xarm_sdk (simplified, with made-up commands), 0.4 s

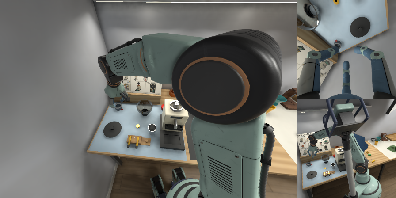R 478 252 1041, 20 15 -97, -8 99 13, 46, tips 0 -31 147, 26 15 146, -27 15 147. Base. Camera 52 187 1462, 66 -20 -72, -29 -96 0
arm.set_servo_cartesian([478.1, 252.3, 1041.0, 172.2, 12.0, -177.1])
arm.set_gripper_position(272)
arm.move_thumb(0.0, -30.9, 146.7)
arm.move_index(26.4, 15.4, 146.5)
arm.move_middle(-26.9, 15.1, 147.1)
base.move(0.0, 0.0, 0.0)

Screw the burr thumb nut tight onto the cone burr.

arm.set_servo_cartesian([441.2, 202.0, 952.8, 176.2, 7.4, -171.7])
arm.set_gripper_position(273)
arm.move_thumb(0.0, -31.0, 146.7)
arm.move_index(26.4, 15.4, 146.4)
arm.move_middle(-27.2, 15.1, 147.0)
base.move(-0.1, -0.1, 0.0)
